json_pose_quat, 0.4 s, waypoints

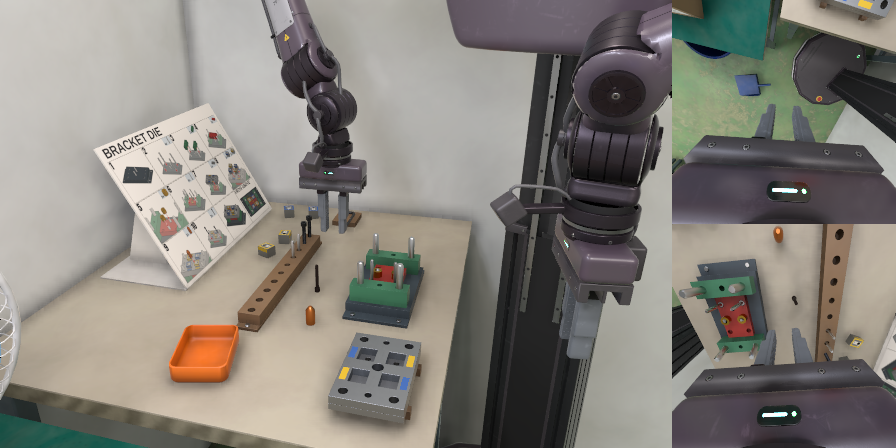R 109 -336 126, 0 0 -100, 38 -93 0, 22. L 298 139 186, 1 0 -100, -86 -50 0, 24. Camera 842 251 531, -72 -57 -39, -62 79 -1
{"right": {"position": [0.109, -0.336, 0.126], "rotation": [0.001, 0.981, 0.192, -0.002], "gripper": 0.022}, "left": {"position": [0.298, 0.139, 0.186], "rotation": [0.000, -0.867, 0.498, -0.003], "gripper": 0.024}}

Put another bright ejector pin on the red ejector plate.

{"right": {"position": [0.105, -0.442, 0.102], "rotation": [-0.003, 0.981, 0.195, 0.000]}, "left": {"position": [0.299, 0.138, 0.186]}}
